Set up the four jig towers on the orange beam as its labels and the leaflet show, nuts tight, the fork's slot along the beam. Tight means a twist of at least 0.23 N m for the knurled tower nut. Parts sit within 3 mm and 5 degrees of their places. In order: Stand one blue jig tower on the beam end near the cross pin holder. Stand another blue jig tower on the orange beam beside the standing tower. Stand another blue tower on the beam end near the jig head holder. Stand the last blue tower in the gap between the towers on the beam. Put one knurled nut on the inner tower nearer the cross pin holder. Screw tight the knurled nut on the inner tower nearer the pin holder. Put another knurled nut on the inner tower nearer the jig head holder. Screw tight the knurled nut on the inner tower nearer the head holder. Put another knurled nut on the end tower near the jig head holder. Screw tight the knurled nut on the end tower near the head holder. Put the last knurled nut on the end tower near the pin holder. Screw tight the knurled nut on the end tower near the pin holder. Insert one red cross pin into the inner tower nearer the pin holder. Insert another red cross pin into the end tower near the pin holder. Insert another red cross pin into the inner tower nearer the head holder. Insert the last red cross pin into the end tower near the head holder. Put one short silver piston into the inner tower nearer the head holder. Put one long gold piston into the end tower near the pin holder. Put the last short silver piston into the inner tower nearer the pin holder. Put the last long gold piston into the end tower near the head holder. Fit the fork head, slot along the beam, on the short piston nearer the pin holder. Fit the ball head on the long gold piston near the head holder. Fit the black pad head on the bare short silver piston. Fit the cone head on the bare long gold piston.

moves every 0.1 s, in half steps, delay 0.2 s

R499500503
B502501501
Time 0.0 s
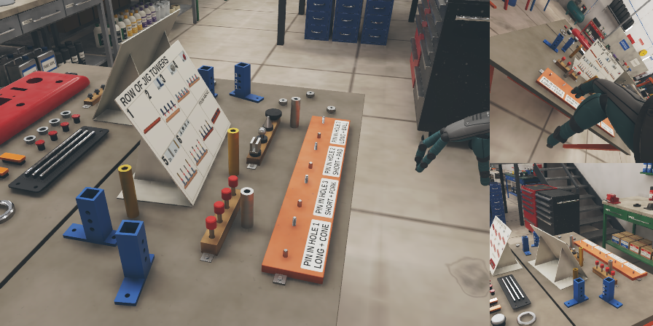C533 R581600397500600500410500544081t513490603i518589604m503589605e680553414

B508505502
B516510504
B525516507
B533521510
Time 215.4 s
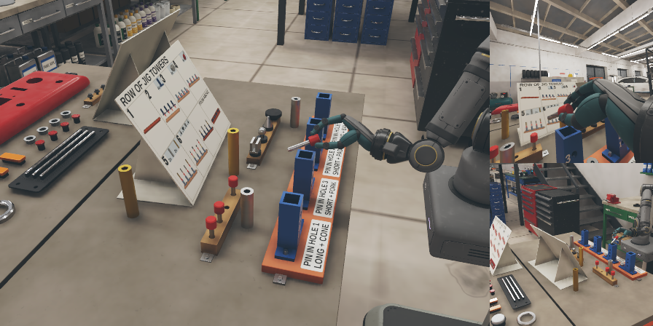C533 R537614449406534503483447583015t514525604i519552605m504552605e629554452

R561528489482528536500
R560552488484528535500
R558576489484526535500
R548596490488522530500t501518494i498487495
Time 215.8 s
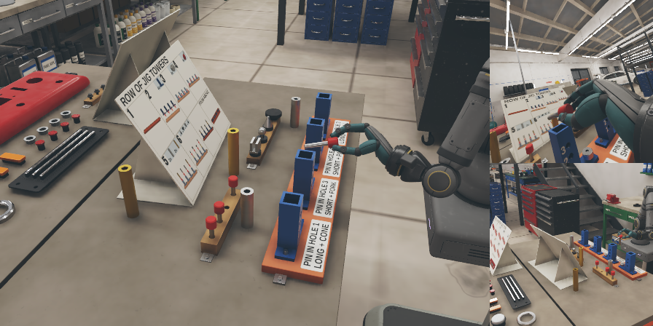C533 R547617448402516515506455589015t514525604i519552605m504552605e624558441

R535600496489518525500
R510580501493512516500
R491550508
R485524509
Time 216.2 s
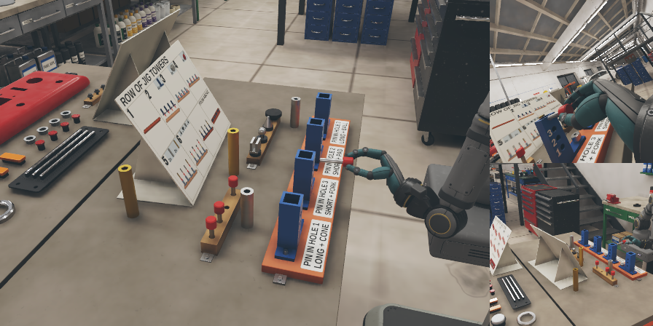C533 R555631446403500526524464590015t513525604i518552605m504552605e614571425

hold
hold
hold
hold
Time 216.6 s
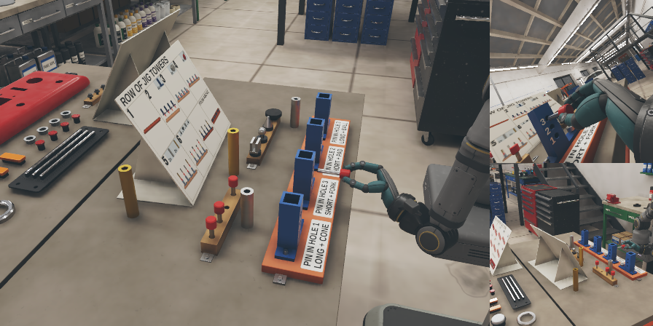C533 R553635447404499528527465590015t513525604i518552605m504552605e612574423

hold
hold
hold
R501498502
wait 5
R500498504499502503500
R499498505
R486498508
R472498512
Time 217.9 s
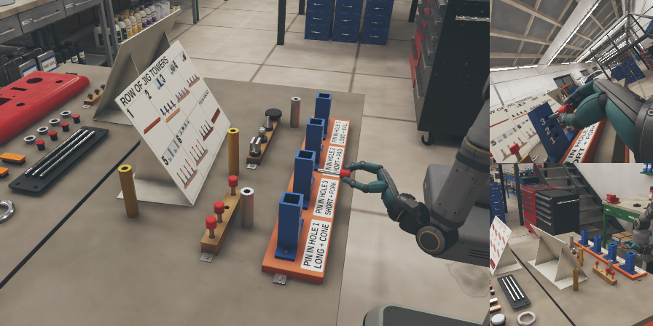C533 R553635447404498528527465590015t513525604i518552605m504552605e612574423

R455500515
R446500518
R443500517
R446498518e484512500
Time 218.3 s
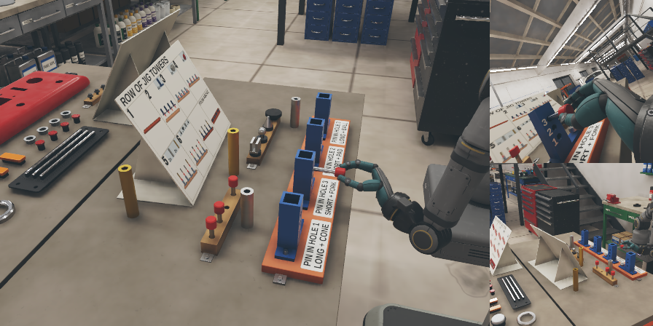C533 R549635449404498529528466590015t513525604i518552605m504552605e609575423

R457498514
R468498512
R481498507
hold
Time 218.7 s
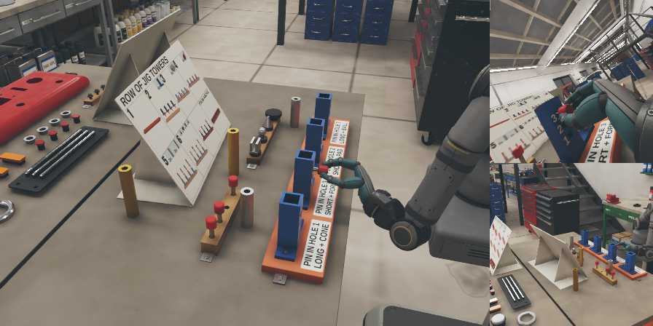C533 R540635451404498529528465590015t513525604i518552605m504552605e607576423

R495500503
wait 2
R498500504t501514496i499490497m500496499
R499500503t500505499i500497499m500499500
Rt500499500i500501500m500501500
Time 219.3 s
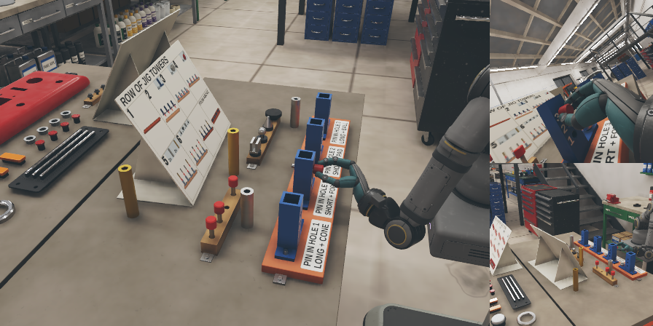C533 R539635451404498529528465590016t513524604i518553605m504552605e607576424

Rt500499500i500501500m500501500
Rt500498500i500502500m500502500
R501500502t500498500i500502500m500503500
R515494498502496496500t500495500i500506500m500507500
R528486493505492492500t500489500i500511500m500512500
R525472492511484484500t500488500i500513500m500513500
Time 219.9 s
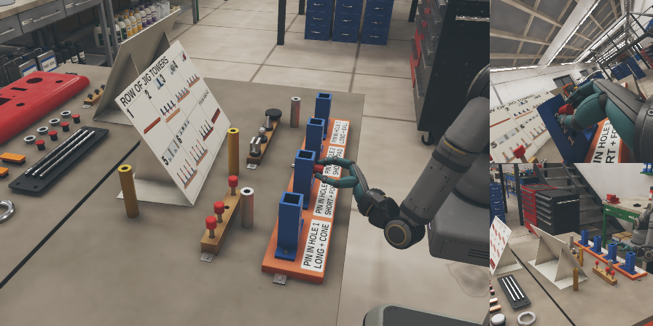C533 R539635451404498528527465590023t513521604i518556605m504556605e607576424

R511458496516478476500i500509500
R495450499521472469500
R486450499523470468500
R477454497523470468500
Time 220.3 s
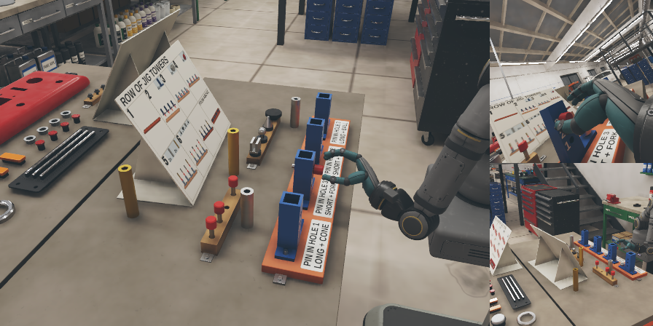C533 R542630449402508518513456589046t513510604i518568605m504569605e613568429

R472458496523470468500
R465464495522470466500
R459468494524470465500
R455474491524470465500
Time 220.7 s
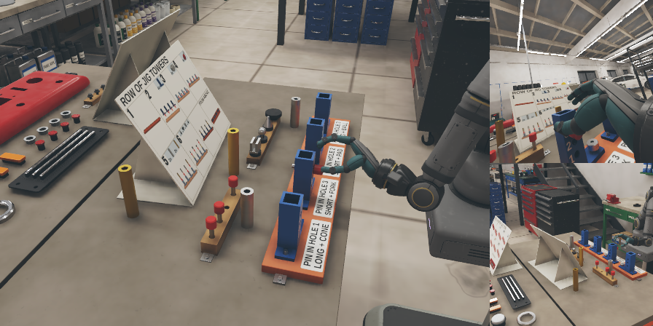C533 R538623448403525503488445583047t513509604i518569605m504569605e620559440

R454476490521470469500
R468484493515478477500
hold
R493496500
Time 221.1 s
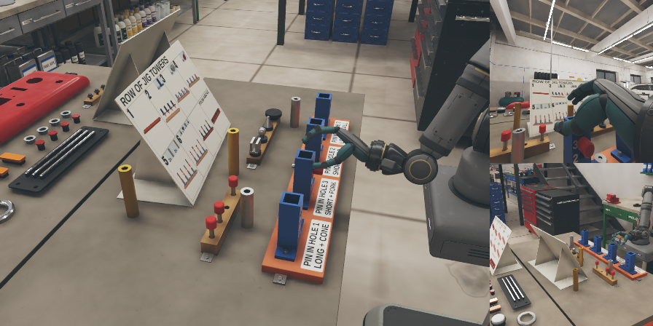C533 R531620446410542492465440572047t513509604i518569605m504569605e626555450

R497498502502498499500
hold
R499500503
hold
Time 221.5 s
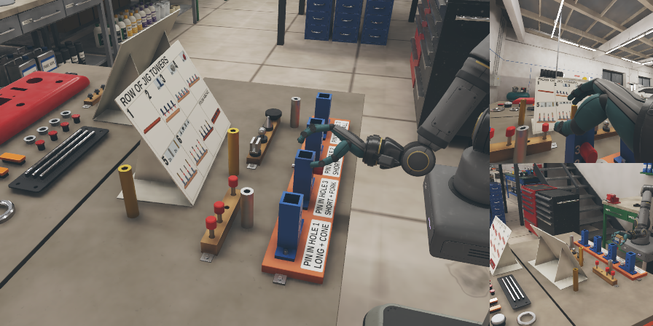C533 R530619446411544491462439570047t513509604i518569605m504569605e627555452

B504503500
B514510500
B526520501
B535526501
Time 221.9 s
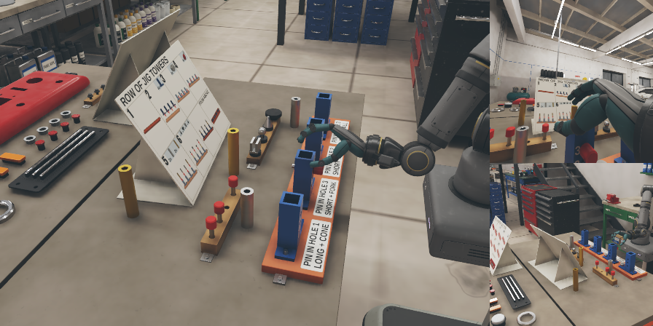C533 R529619445411544491463439570047t513509604i518569605m504569605e624555451

B536528500
B530523500
B518513500
hold
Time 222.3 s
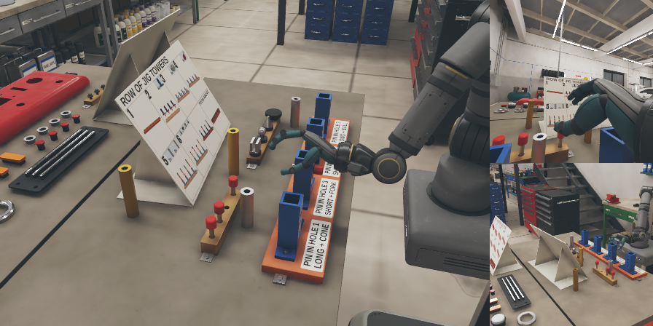C533 R511620438411545491462439570047t513509604i518569605m504569605e608555444

hold
hold
hold
hold
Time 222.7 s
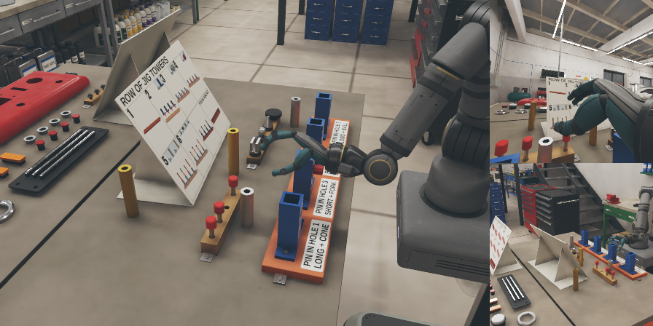C533 R510619438411544491462439570047t513509604i518569605m504569605e606555444

hold
R498500501501498497500
R487502498506490490500
R476506498514482480500
R467508496519476473500
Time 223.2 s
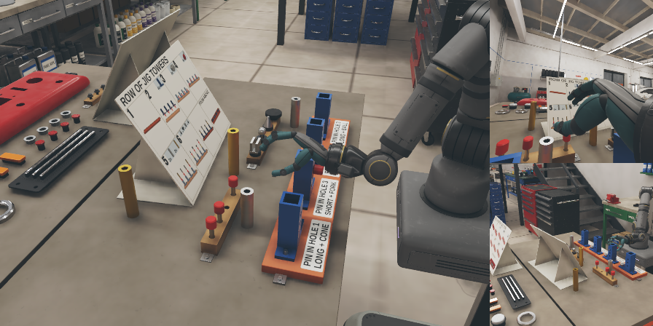C533 R510620438411545490462439569047t513509604i518569605m504569605e606554444

R464508494521472469500
R464508494521470469500
R464508494521470469500
R465508493522470466500
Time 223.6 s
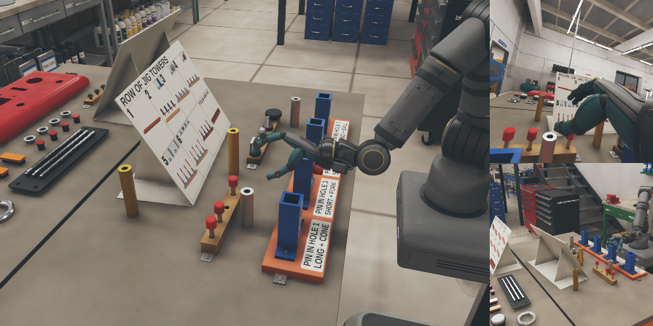C533 R505622436421559485444440557047t513509604i518569605m504569605e608554448

R464510491522472466500
R463508492522472466500
R462510490521470469500
R463510492521470469500
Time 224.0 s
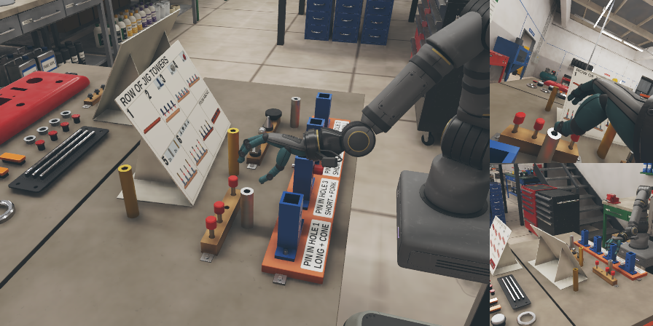C533 R499624435436575481425446539047t513509604i518569605m504569605e607554449

R464510491521470469500
R464510491523470468500
R464512491523472468500
R465514493523472468500
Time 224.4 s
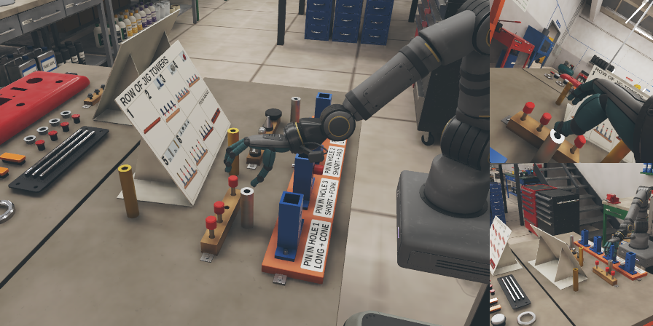C533 R494626433454587481412457519047t513509604i518569605m504569605e603555447

R465516493522474466500
R465516493520472467500
R467518492518472468500
R469520491519470470500
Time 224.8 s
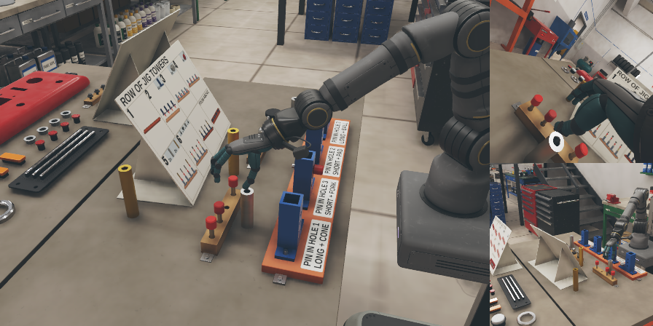C533 R488629431474596488403474500047t513509604i518569605m504569605e594557451

R471524490519472470500
R476528491517476474500
R483532494512482481500
R490526499
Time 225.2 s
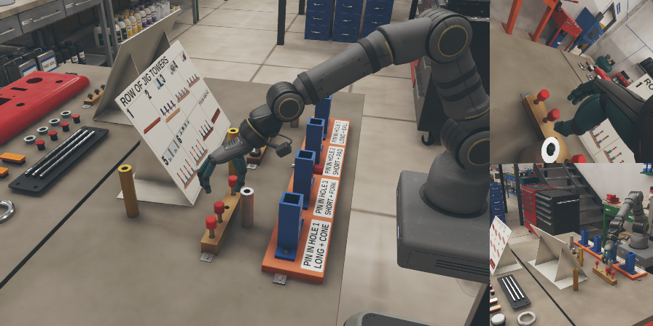C533 R484633430493600496402493482047t513509604i518569605m504569605e584563453

R496514500502496496500
hold
R501500502
hold
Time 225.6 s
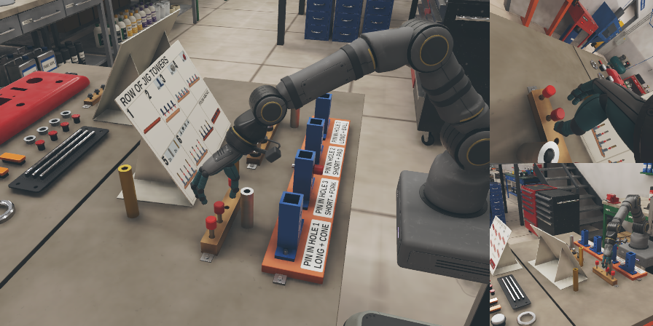C533 R482637429500600500403500476047t513509604i518569605m504569605e580565453

hold
R501516502t500507500i500494500m500495500
R503530501t500512500i500489500m500489500
R503536501t500513500i500488500m500488500
R501530502t500511500i500488500m500488500
